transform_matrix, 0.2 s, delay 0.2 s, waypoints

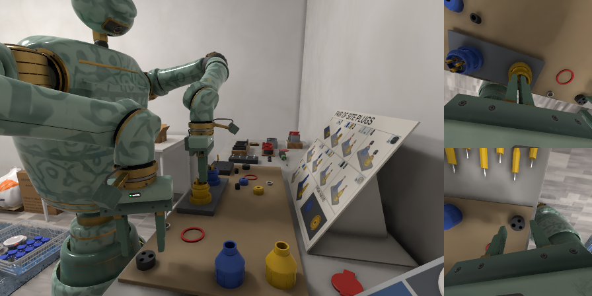R 369 -303 49, 1 0 -100, -94 -34 -1, 49. L 411 -58 91, 1 0 -100, 9 -100 0, 5. Camera 572 -614 303, -19 96 -22, 98 19 -1
right matrix: 0.338 -0.941 0.007 0.369 -0.941 -0.338 0.001 -0.303 0.002 -0.007 -1.000 0.049; gripper: 0.049
left matrix: 0.996 0.085 0.007 0.411 0.085 -0.996 0.001 -0.058 0.007 -0.001 -1.000 0.091; gripper: 0.005

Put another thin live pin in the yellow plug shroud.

right matrix: 0.338 -0.941 0.006 0.369 -0.941 -0.338 0.001 -0.303 0.002 -0.006 -1.000 0.048
left matrix: 0.997 0.077 0.001 0.411 0.077 -0.997 0.005 -0.059 0.001 -0.005 -1.000 0.090; gripper: 0.000
